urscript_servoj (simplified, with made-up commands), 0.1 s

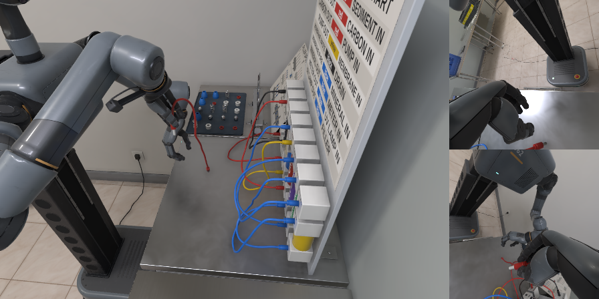R joints 62 73 -25 122 123 -85 -62, 458 -120 384, 37 8 -93, -54 83 -14, 4, tips 15 37 123, 25 59 126, 6 56 125, -13 49 120. L joints 21 36 -35 133 62 -98 -72, 410 67 111, 41 3 -91, 65 70 31, 28, tips 17 -25 123, 26 -69 124, 6 -70 124, -15 -70 121. Torso joints 767. Base. Camera 661 -669 791, -10 74 -67, 99 10 -3
right: servoj([1.0778, 1.2803, -0.4370, 2.1380, 2.1541, -1.4912, -1.0793])
right: rq_move(245)
right: set_thumb([0.015, 0.037, 0.123])
right: set_index([0.025, 0.059, 0.126])
right: set_middle([0.006, 0.056, 0.125])
right: set_ring([-0.013, 0.049, 0.120])
left: servoj([0.3624, 0.6346, -0.6135, 2.3226, 1.0816, -1.7108, -1.2518])
left: rq_move(180)
left: set_thumb([0.017, -0.025, 0.123])
left: set_index([0.026, -0.069, 0.124])
left: set_middle([0.006, -0.070, 0.124])
left: set_ring([-0.015, -0.070, 0.121])
set_torso([0.767])
set_base([0.000, 0.000, 0.0000])

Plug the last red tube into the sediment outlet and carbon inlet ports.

right: servoj([1.0783, 1.2797, -0.4372, 2.1389, 2.1538, -1.4905, -1.0780])
right: rq_move(255)
right: set_thumb([0.018, 0.051, 0.119])
right: set_index([0.024, 0.046, 0.122])
right: set_middle([0.006, 0.051, 0.122])
left: servoj([0.3944, 0.6291, -0.6594, 2.3136, 1.1052, -1.7302, -1.3159])
left: rq_move(179)
left: set_thumb([0.017, -0.024, 0.123])
left: set_index([0.025, -0.070, 0.124])
set_base([0.000, 0.000, -0.0002])
